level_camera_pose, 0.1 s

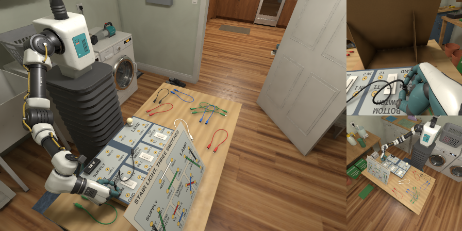R -218 771 392, 43 72 54, 77 2 -64, 7, tips 19 32 106, 19 62 107, 7 45 63, -11 43 55, -22 42 50. Base. Camera 830, 2 67 74, 100 -3 0
R445693348543572554577502436007t500500500i500500500m500500500r500500500l500500500 B500500500

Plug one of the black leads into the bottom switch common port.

R445693347543572554577502436007t500499500m500499503r500498502l500499502
